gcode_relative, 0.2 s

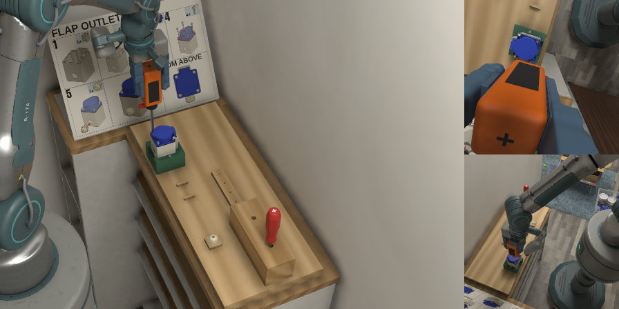R 464 234 279, 1 1 -100, -99 16 -1, 41. Base. Camera -154 -936 1503, 41 54 -74, 82 -57 4

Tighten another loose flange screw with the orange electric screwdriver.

G91 G1 X0.6 Y-0.7 Z1.0 A-0.1 B0.3 C2.4 S31.6
